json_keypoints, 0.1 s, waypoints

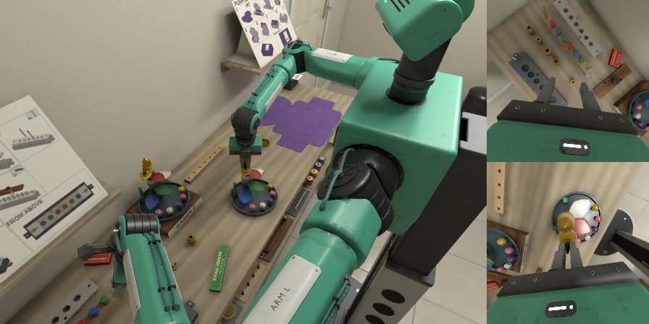R 472 -44 213, 4 -7 -100, -87 -48 0, 10. L 514 515 254, 33 27 -90, 65 -76 1, 51. Base. Camera 72 670 975, 37 -64 -67, -87 -49 0
{"right": {"points": [467.0, -35.5, 332.9, 485.0, -36.8, 213.3, 458.8, -51.3, 213.3]}, "left": {"points": [474.4, 482.1, 362.7, 536.7, 488.3, 254.4, 490.6, 541.9, 254.0]}, "base": [0.0, 0.0, 0.000]}

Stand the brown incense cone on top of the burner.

{"right": {"points": [470.5, -41.0, 324.9, 487.6, -42.7, 205.3, 463.1, -56.3, 205.3]}, "left": {"points": [474.3, 481.9, 362.6, 536.7, 488.1, 254.4, 490.8, 541.8, 254.0]}, "base": [0.0, -0.6, 0.000]}
